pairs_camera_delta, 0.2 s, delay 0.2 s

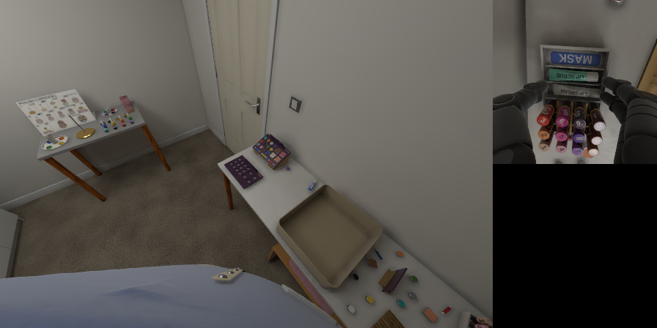R 969 712 574, 9 67 74, -76 53 -38, 97, tips 0 -61 177, 15 59 178, -15 59 178. Base. Camera 967, -1 -65 -76

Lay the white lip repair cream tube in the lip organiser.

position x=+5 y=-2 z=+4 rotation rx=+0.1 ry=+0.1 rz=+0.0 grip=+1 thumb thumb_x=+0 thumb_y=+0 thumb_z=+0 index index_x=+0 index_y=+0 index_z=+0
